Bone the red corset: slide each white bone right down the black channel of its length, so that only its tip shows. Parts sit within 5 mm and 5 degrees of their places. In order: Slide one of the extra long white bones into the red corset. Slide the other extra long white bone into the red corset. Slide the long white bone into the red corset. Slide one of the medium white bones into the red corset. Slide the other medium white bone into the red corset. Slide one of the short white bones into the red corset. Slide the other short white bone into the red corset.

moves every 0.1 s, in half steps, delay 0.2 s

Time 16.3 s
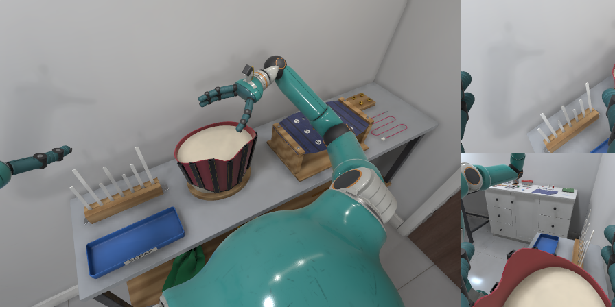C549 R486616390430517430429491569126t500425646i512574647m488574647e578650395 L400579330489536593593537497126t500575645i512426647m488426647e382618237

hold
R500492500 L501492498
R501476498502500501500e489488494 L502476497502500501500e504478495
R502456497e483472490 L504456495e506462492
R502442497502500501500e482458487 L503444492502500501500e508446486
R501444498502500501500e484454488 L502446494502500501500e510444483
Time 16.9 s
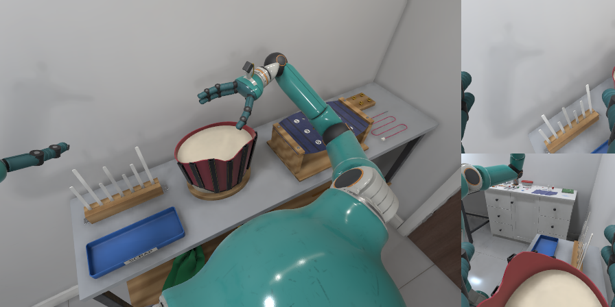C549 R486612389430516431429490569126t500425646i512574647m488574647e577649395 L400575329489535593592538497126t500575645i512426647m488426647e382615237

R501452498e488454486 L502452497e512448481
R501460498e490456483 L500458500e512450481
R500464500e490456480 L499464502e514452478
R498474503e491458476 L498474503498500499500e515454474
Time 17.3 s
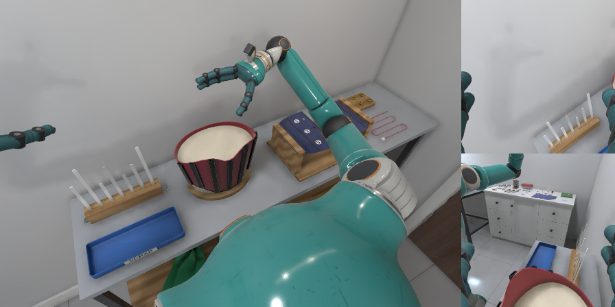C549 R487600389430517431429488569126t500425646i512574647m488574647e573639392 L401563328488534593592539497126t500575645i512426647m488426647e384603233

R496494505497500498500e490468473 L494492508497500498500e515464474
R496510505e492492481 L493508510497500498500
R498512503 L494512508
hold
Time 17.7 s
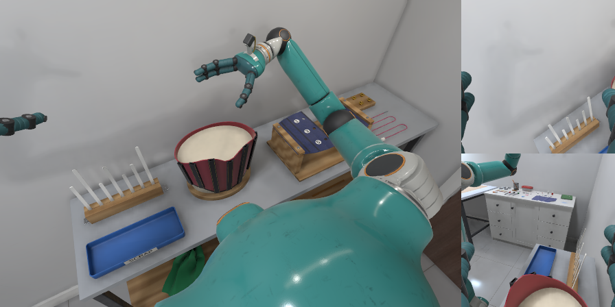C549 R487595389430516430429490569126t500425646i512574647m488574647e571630387 L400558329489535593593538497126t500575645i512426647m488426647e387593228

hold
R501494498500500500500
B499499498
B497493488
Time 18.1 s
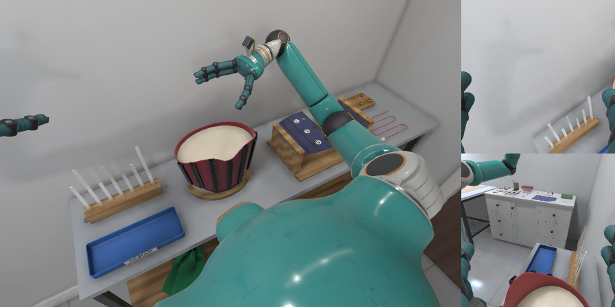C549 R486597390430516430429490569126t500425646i512574647m488574647e571631387 L400560330489536593593537497126t500575645i512426647m488426647e387593228

B493485473
B489478459
B486473451
B486472448
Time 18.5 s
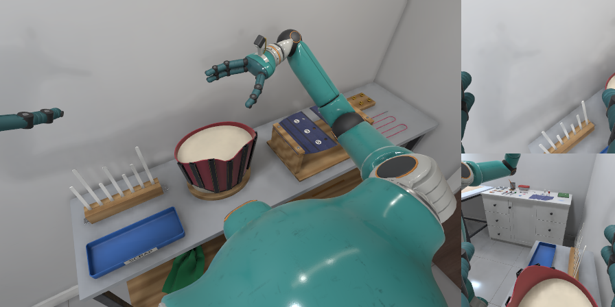C549 R496597392427516434432491573126t500425646i512574647m488574647e578631385 L407560337494536593592537491126t500575645i512426647m488426647e389593233

B487474453
L496500498 B490479462
B494487475
hold
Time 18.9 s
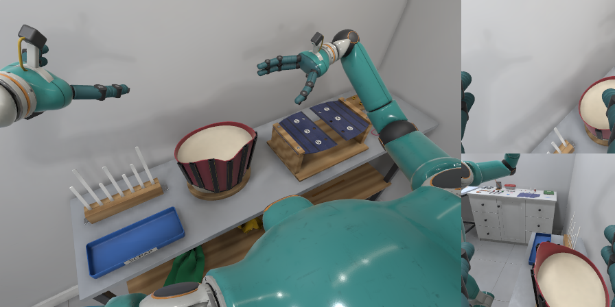C549 R529597395417516446444491583126t500425646i512574647m488574647e608631376 L432560354508536593590538478126t500575645i512426647m488426647e398593254

R494500499501500498500
hold
R498498499
R504498500
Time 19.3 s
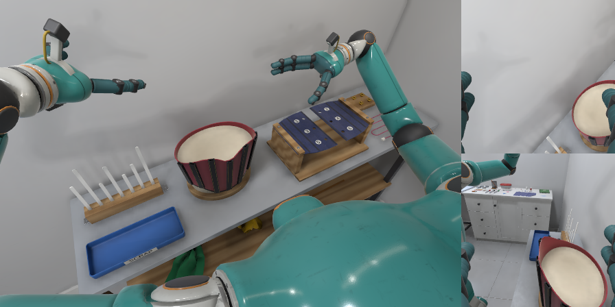C549 R534597395416517449447491584126t500425646i512574647m488574647e616631372 L436560357511536593589537475126t500575645i512426647m488426647e401593260

hold
hold
hold
hold
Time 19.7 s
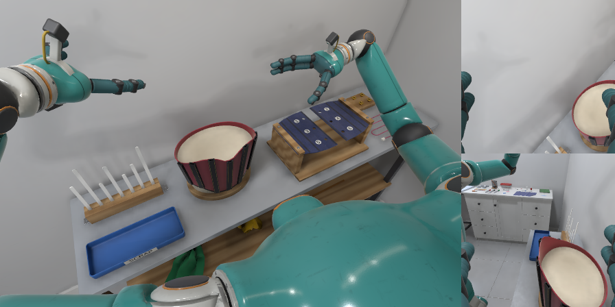C549 R534597395416517449447491584126t500425646i512574647m488574647e616631372 L436560357511536593589537475126t500575645i512426647m488426647e400593260

hold
L500500500 E503499
E520496
E544490
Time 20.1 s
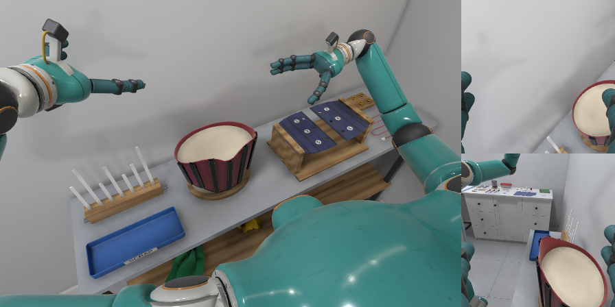C549 R534597395416517449447491584126t500425646i512574647m488574647e616631372 L436560357511536593589537475126t500575645i512426647m488426647e400593260

R500500500 E562486
E560486
hold
hold
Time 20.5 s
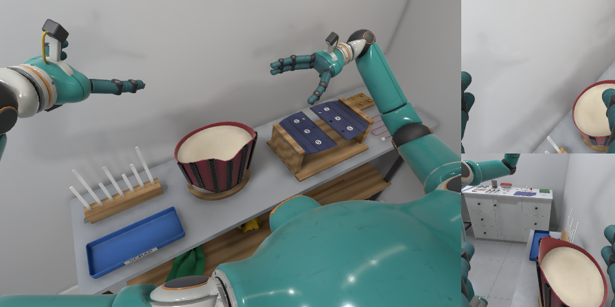C549 R534597395416517449447491584126t500425646i512574647m488574647e616631372 L436560357511536593589537475126t500575645i512426647m488426647e400593260

hold
hold
hold
hold
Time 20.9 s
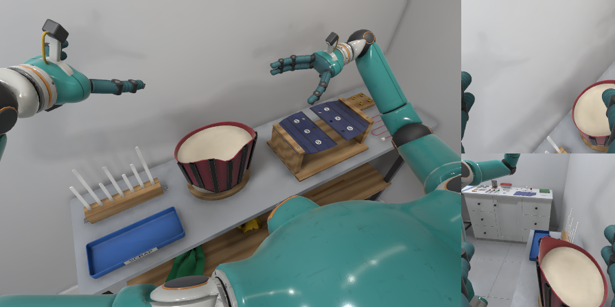C549 R534597395416517449447491584126t500425646i512574647m488574647e616631372 L436560357511536593589537475126t500575645i512426647m488426647e400593260

hold
R523500501 L484518500493498496500t500494500i500506500m500506500
R544500500 L466538500484498494500t500488500i500512500m500512500
R553500502 L452556502475496492500t500488500i500512500m500512500
R551498501 L443566503469494490500t500490500i500511500m500511500
R551500501 L439572502468494489500t500493500i500511500m500511500
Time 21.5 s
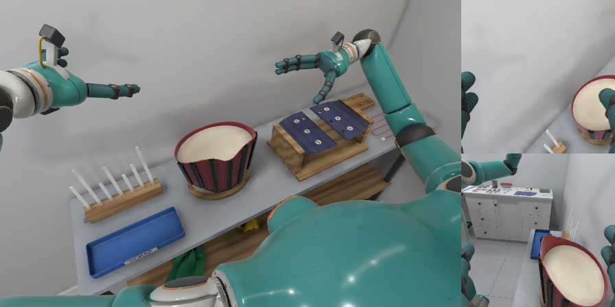C549 R539597395416517449447491584126t500425646i512574647m488574647e619631371 L433564357511541591590534474120t500569646i512432647m488432647e400595260

R551500501 L438574500469496490500t500495500i500511500m500511500
R553500502 L436574502469496490500t500495500i500511500m500511500
R551500501 L438572503468494489500t500494500i500511500m500511500
R553500502 L439572502468494489500t500493500i500511500m500511500
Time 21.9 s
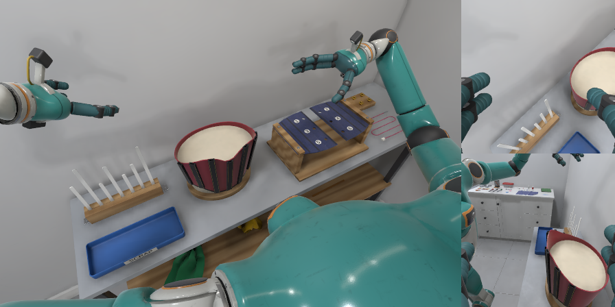C549 R550597395416517449447491584126t500425646i512574647m488574647e625631369 L420580357512560579593521471095t500558646i512446647m488446647e400597258

R553500502 L438572500469494490500t500492500i500511500m500511500
R551500501 L436572502468494492500t500491500i500512500m500512500
R551498501 L439574502468494492500t500491500i500512500m500512500
R550498502 L441574503469494490500t500491500i500512500m500512500
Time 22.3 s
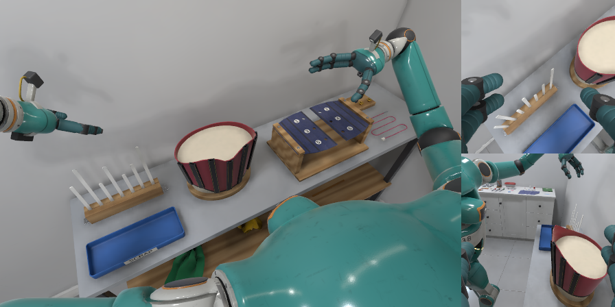C549 R562597396416517449447491584126t500425646i512574647m488574647e631630366 L406596358515576563595506471075t500551646i512459647m488459647e400595260

R550500502 L443576503468494489500t500492500i500512500m500512500
R551500501 L445578504466494490500t500489500i500511500m500511500
R551500501 L448576504469494493500t500488500i500506500m500506500
R551500501 L457566501475496492500t500488500i500504500m500504500
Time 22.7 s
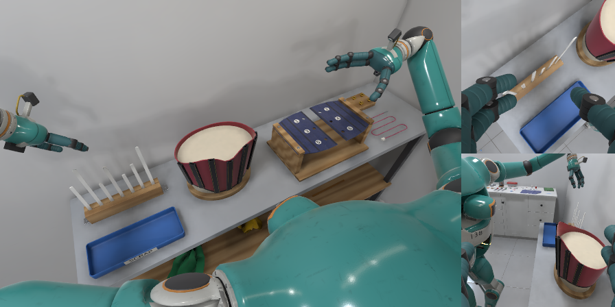C549 R573597396416517449447491584126t500425646i512574647m488574647e636629364 L393613358520588544596491475051t500541646i512472647m488472647e400597269

R551500501 L469554500479496493500t500488500
R551500501 L479538501484496497500t500497499i500504499m500504499
R548498501e529476487 L487524500490498500500t500496500i500501500m500501500
R530500501e525480489 L494512501t500497500
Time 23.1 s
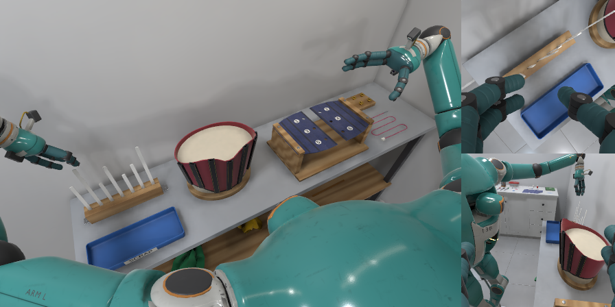C549 R585597396416517449447491584126t500425646i512574647m488574647e640627362 L383628358525593526596480481031t500527646i512479647m488479647e402600281

R510500500 Lt500496500i500499500m500499500
hold
hold
hold
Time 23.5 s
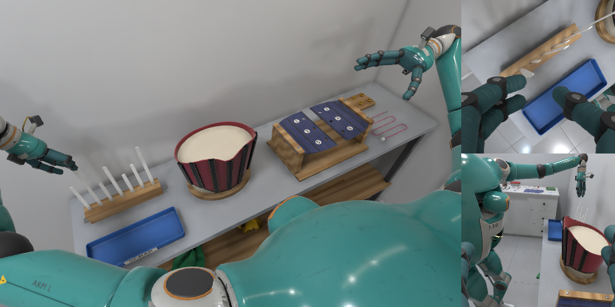C549 R592597396416517449447491584126t500425646i512574647m488574647e644623360 L382631358525594522596479482025t500523646i512480647m488480647e403600284

hold
L500516503501500498500t500494500i500505500m500505500
R500500500 L501532506
L501538506t500494500i500505500m500505500
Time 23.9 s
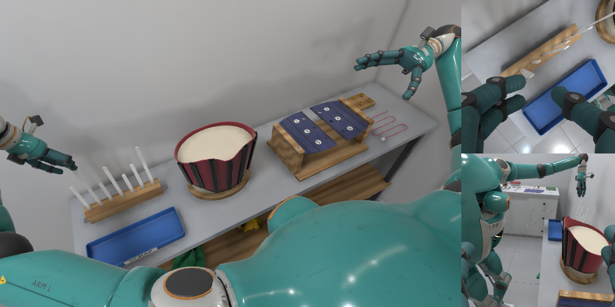C549 R592597396416517449447491584126t500425646i512574647m488574647e644623360 L382631359525594523596479482025t500522646i512480647m488480647e403600284

L500532503t500494500i500505500m500505500
L501522498t500494500i500505500m500505500
L501512498t500494500i500505500m500505500
L498506499t500494500i500505500m500505500
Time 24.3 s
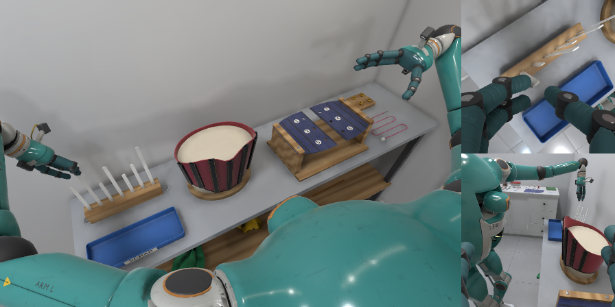C549 R592597396416517449447491584126t500425646i512574647m488574647e644623360 L382639360525594523596478482011t500514646i512486647m488486647e403603284

Lt500494500i500505500m500505500
L500500500i500505500m500505500
Li500505500m500505500
Lt500495498i500504499m500504499
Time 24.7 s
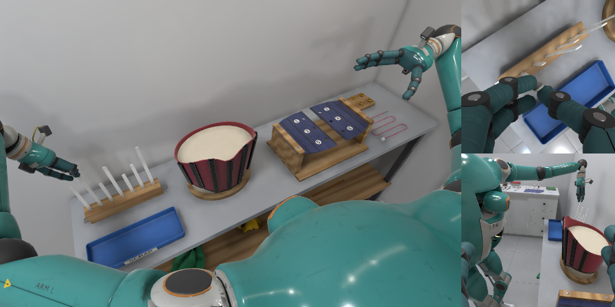C549 R592597396416517449447491584126t500425646i512574647m488574647e644623360 L382640359525594523596478482000t500507646i512491647m488491647e403604283

Lt500491495i500506497m500506497
Lt500488494i500508496m500507496
hold
Li500509496m500507497
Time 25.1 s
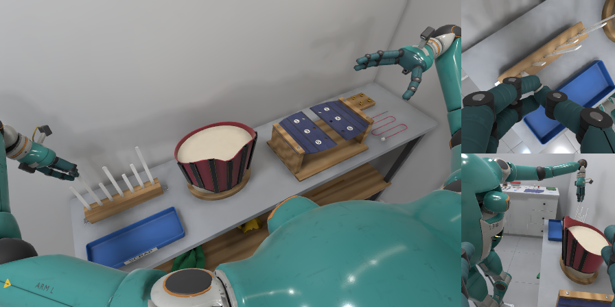C549 R592597396416517449447491584126t500425646i512574647m488574647e644623360 L382640360525594523596478482000t500504645i512494647m488495646e403604283

hold
hold
L500486500m500506497
L500470500
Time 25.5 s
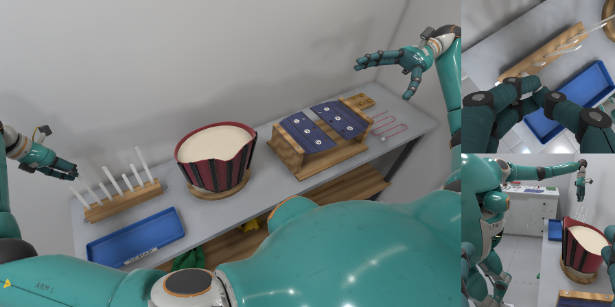C549 R592597396416517449447491584126t500425646i512574647m488574647e644623360 L382640360525594523596478482000t500503644i512494646m488496645e403604283

L499448502
L499430502
L500410503
L502398501498500499500e509432520
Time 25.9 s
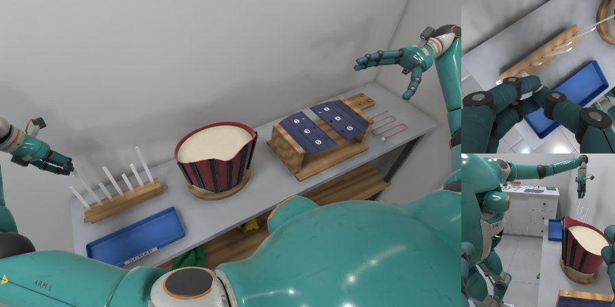C549 R592597396416517449447491584126t500425646i512574647m488574647e644623360 L382631360525594523596478482000t500503644i512494646m488496645e403601284

L511394499e510420510
L522396495500498500500e508426499
L543408492502496501500e504440480
L563414490e501454470
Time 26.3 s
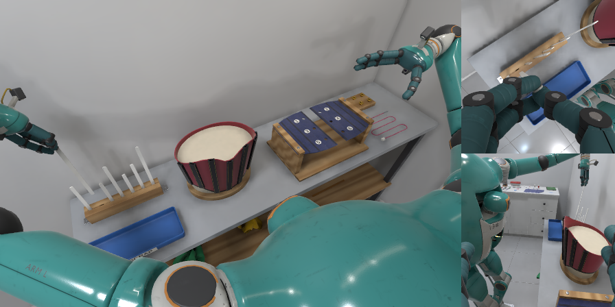C549 R592597396416517448447491584126t500425646i512574647m488574647e644623360 L384609359526594522596478482000t500503644i512494646m488496645e404587288

L576424490503496500500e500462472
L583432493503494500500e502470476
L588434497504494501500e503474487
L591448505502494501500e506482499
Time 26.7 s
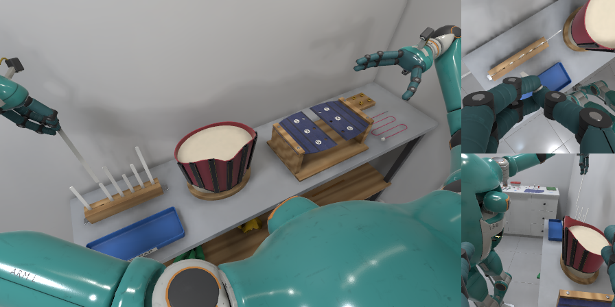C549 R592597396416517448447491584126t500425646i512574647m488574647e644624360 L398591357524594525597479485000t500503644i512494646m488496645e405576283

L596456512502494501500
L599454515504492501500
L601460516504492501500e512476520
L603464517503492503500e516468524
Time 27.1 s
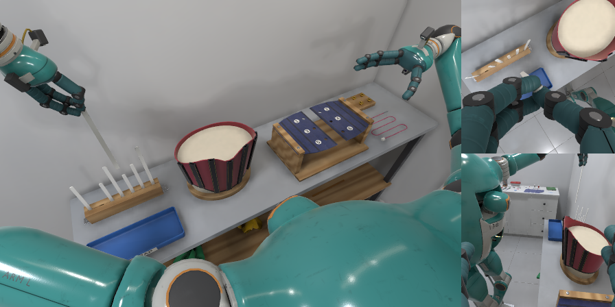C549 R592597396416517448447491584126t500425646i512574647m488574647e644623360 L418580358520594527598482490000t500503644i512494646m488496645e406572282

L603466520503492503500
L602468522503492500500
L602468522504490501500e528466541
L601468519503490503500e535454536
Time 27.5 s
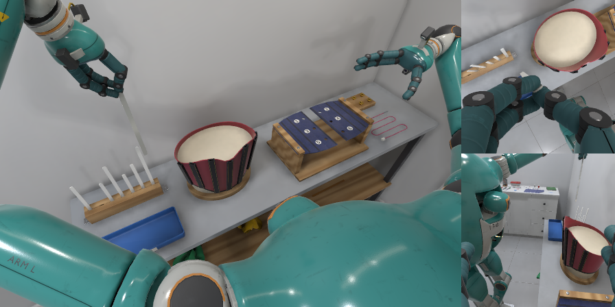C549 R592597396416517448447491584126t500425646i512574647m488574647e644623360 L441572361516594531599484496000t500503644i512494646m488496645e409566288

L603468517503492503500i500510495
L603472520503492503500
L603478520504492501500
L606488520504492501500
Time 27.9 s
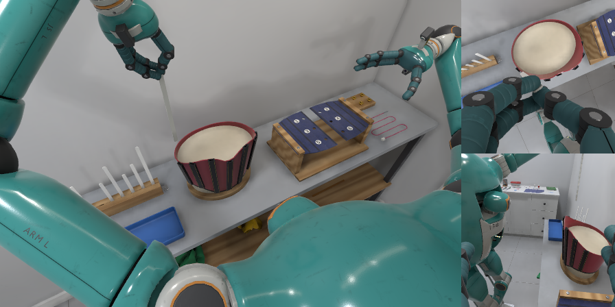C549 R592597396416517448447491584126t500425646i512574647m488574647e644623360 L463565365512593534599487503000t500503644i512494646m488496645e417557298

L605504517503494503500
L605520514502496501500
L601536513502496501500e548488542
L591548513e542492534
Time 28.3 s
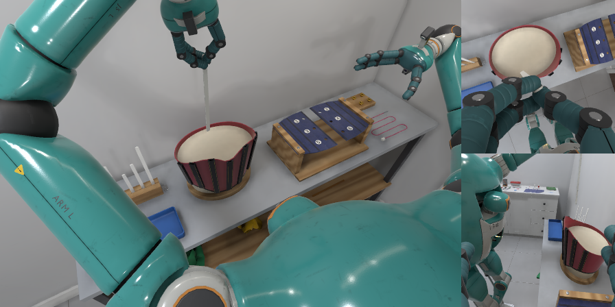C549 R592597396416517448447491584126t500425646i512574647m488574647e644623360 L486564369508593536599488508000t500503644i512494646m488496645e429551310

L575546507e533502532
L556540505501500498500
L539530503
L526518503
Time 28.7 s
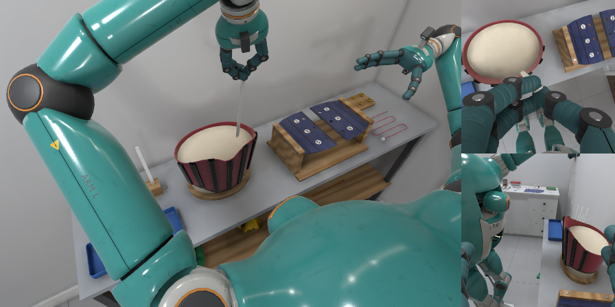C549 R592597396416517448447491584126t500425646i512574647m488574647e644623360 L505574371506593537599489510000t500503644i512494646m488496645e438550318

L512510502
hold
hold
hold
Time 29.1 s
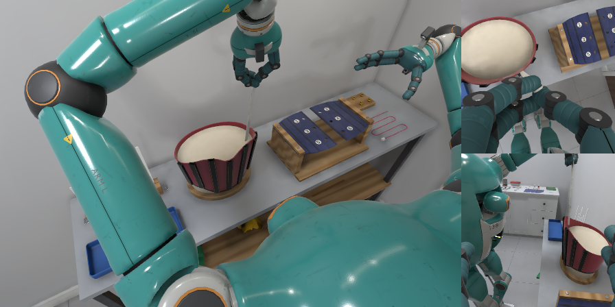C549 R592597396416517449447491584126t500425646i512574647m488574647e644623360 L510577371507593537599489510000t500503644i512494646m488496645e441551322

hold
L504508495502496501500
L508518491502492501500
L508516494500494503500
L505512497499496502500
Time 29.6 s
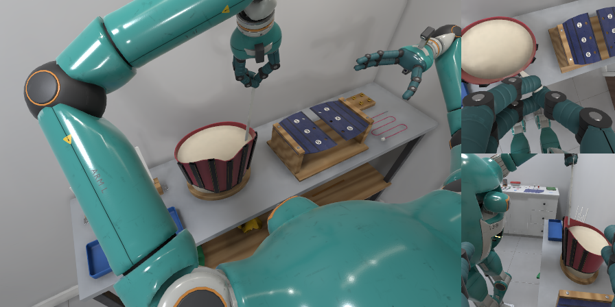C549 R592597396416517449447491584126t500425646i512574647m488574647e644623360 L510578371506592538599489511000t500503644i512494646m488496645e441551322

L501512498
L497516500
L497516500
L499512502
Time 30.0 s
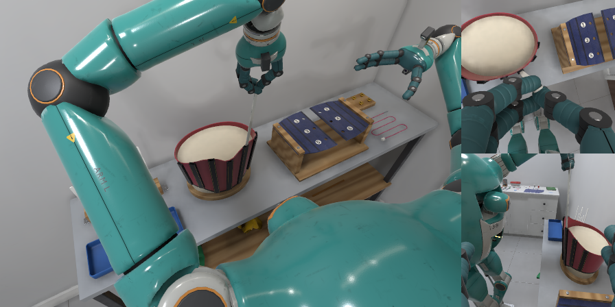C549 R592597396416517449447491584126t500425646i512574647m488574647e644623360 L511581370504592538598490514000t500503644i512494646m488496645e442551322

L499506502
hold
hold
L500514500t500492496i500510495
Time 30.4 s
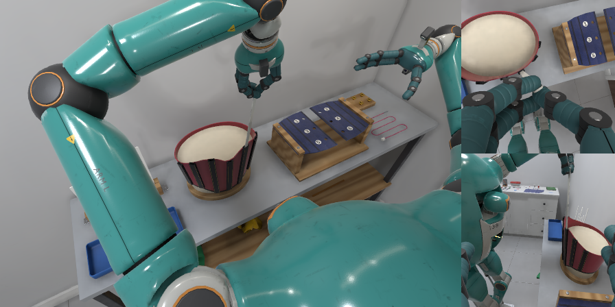C549 R592597396416517449447491584126t500425646i512574647m488574647e644624360 L510584370504592538598490515000t500503644i512494646m488496645e441552323

L499528502
L495542503
L493552505
L493564505
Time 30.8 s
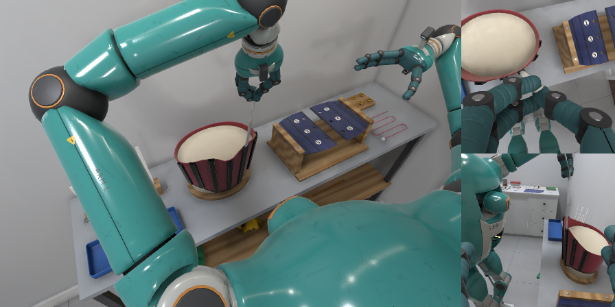C549 R592597396416517449447491584126t500425646i512574647m488574647e644623360 L510587370504592538598490514000t500503645i512495646m488496645e440554323

L492570506
L492572506
L492572504e486530504
L492572504e487530503
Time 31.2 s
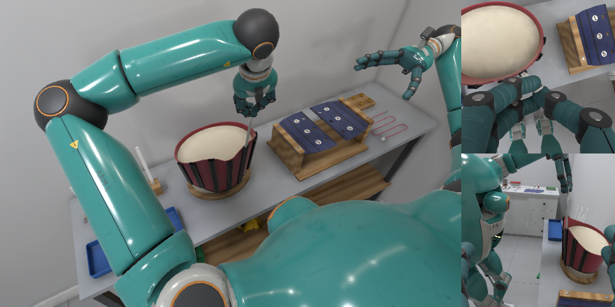C549 R592597396416517449447491584126t500425646i512574647m488574647e644623360 L509600372504592538598490515000t500503645i512495646m488496645e437561325

L492572506
L492574506500502500500
L491572505
L493562505
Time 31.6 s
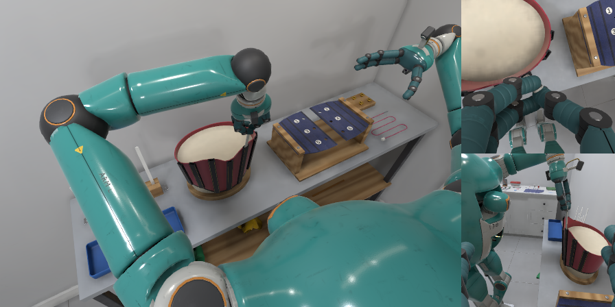C549 R592596396416517449447491584126t500425646i512574647m488574647e644623360 L507616373504592538598490515000t500503645i512495646m488496645e434568326

L495552503
L496540502
L497530500
L500520500
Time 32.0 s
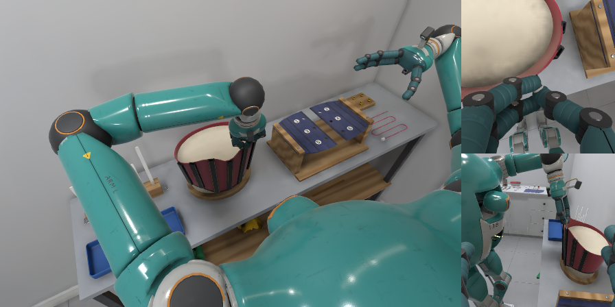C549 R592597396416517449447491584126t500425646i512574647m488574647e644623360 L505630374504592538598490514000t500503645i512495646m488496645e432576327

L500512500
hold
hold
Lt500494497i500507497m500505498
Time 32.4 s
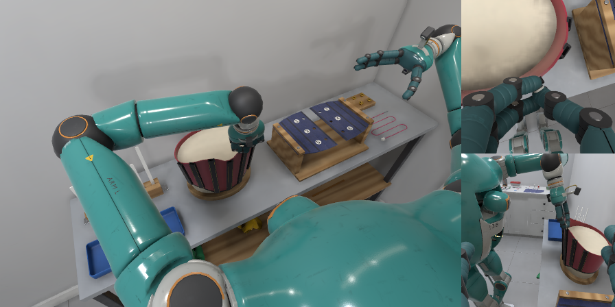C549 R592597396416517449447491584126t500425646i512574647m488574647e644623360 L505634375504592539598490514000t500503644i512495645m488496645e432578327

L501502498t500498499i500502499m500502499
L503500497t500501500i500499500m500499500
L504496498t500502500i500498500m500498500
L507486498t500503500i500497500m500497500
L505474497t500504500i500496500m500496500
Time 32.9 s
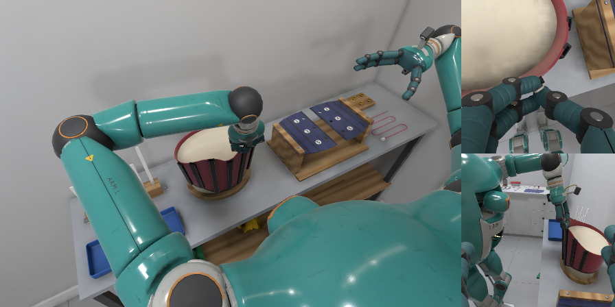C549 R592597396416517448447491584126t500425646i512574647m488574647e644623360 L505634375504592538598490514000t500504645i512494645m488495646e432578327

L488460495498502499500t500514501i500488500m500487501
L464456499498506499500t500515501i500485500m500487501
L431468502497512497500i500490501
L402486505494516495500i500496500e432504428
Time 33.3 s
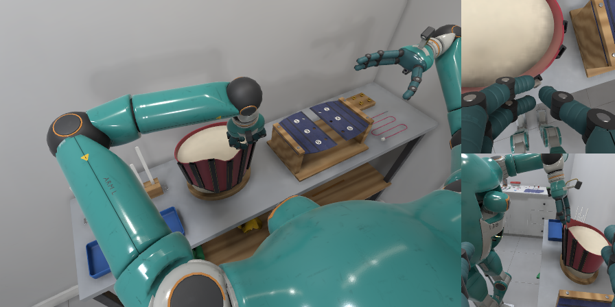C549 R592597396416517449447491584126t500425646i512574647m488574647e644623360 L503627374505593537599489513008t500512645i512486646m488488646e431576326

L391496506494518492500i500501500m500497500e433510421
L391500506495518493500
L394504506495516496500
L394504506495514496500
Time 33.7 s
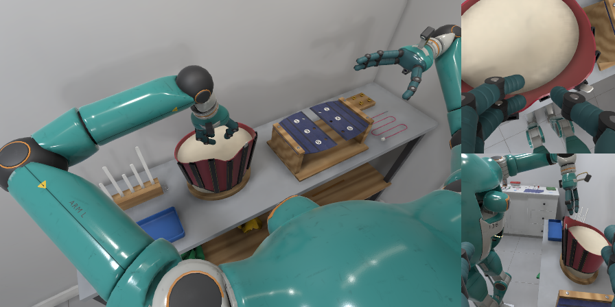C549 R591597396416517449447491584126t500425646i512574647m488574647e644623360 L483624375513594533599485501024t500521646i512479646m488480646e418576312

L394506506495514496500
L394510506495512496500
L394512506496510499500
L392514505496510499500
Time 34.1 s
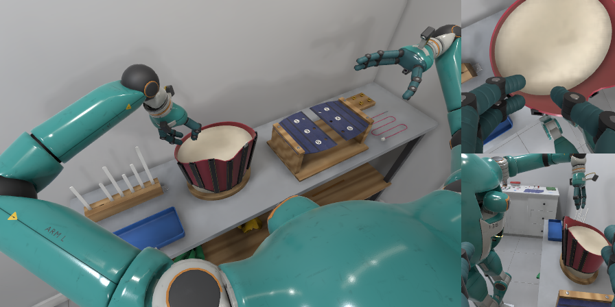C549 R592597396416517449447491584126t500425646i512574647m488574647e644623360 L460625377520594528598482491024t500521646i512480646m488479646e409580299

L395516504497508497500
L398516504498506499500
L412514503498506499500e496504492
L431512502
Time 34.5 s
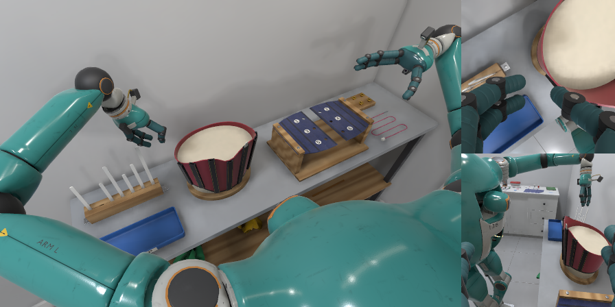C549 R592597396416517449447491584126t500425646i512574647m488574647e644623360 L437628378524594524597479485024t500521646i512480646m488479646e406583292

L452508502499502502500
L472504500
L486502501
hold
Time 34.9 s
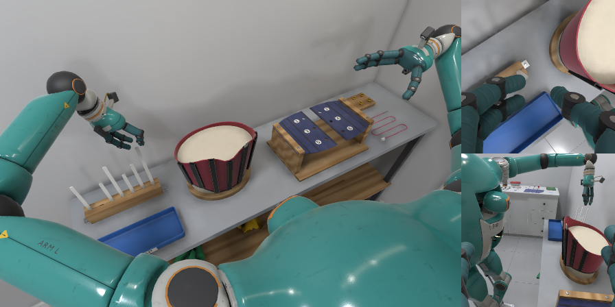C549 R592597396416517449447491584126t500425646i512574647m488574647e644623360 L423630379526594522596478482024t500521646i512480646m488479646e406584291

hold
hold
L502516501t500495500i500504500m500505500
L502532501503502500500
L502538501t500495500i500504500
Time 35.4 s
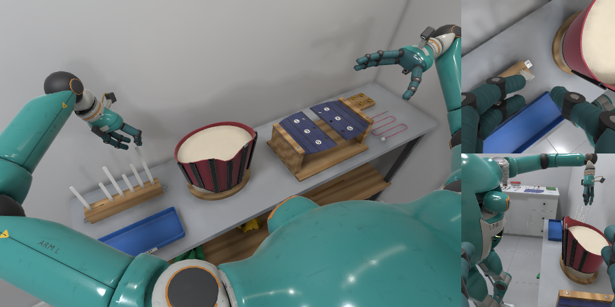C549 R592597396416517449447491584126t500425646i512574647m488574647e644623360 L422631379525594522596478482024t500521646i512480646m488479646e406584292

L500532500t500495500i500504500m500505500
L500524500t500495500i500504500m500505500
L500512500t500495500i500504500m500505500
L500506500t500495500i500504500m500505500
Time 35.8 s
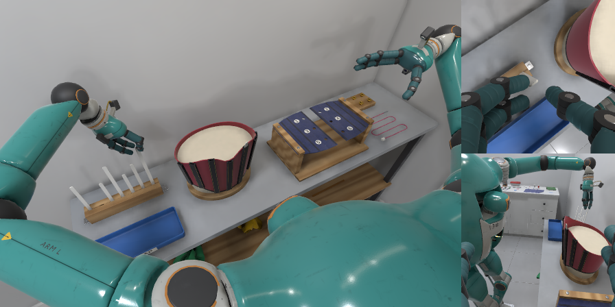C549 R592597396416517449447491584126t500425646i512574647m488574647e644623360 L422638380526594523596478482014t500516646i512484646m488484646e405587291

L500502500t500495500i500504500m500505500
Lt500495500i500504500m500505500
Lt500496500i500504500m500505500
Lt500497500i500504500m500504500
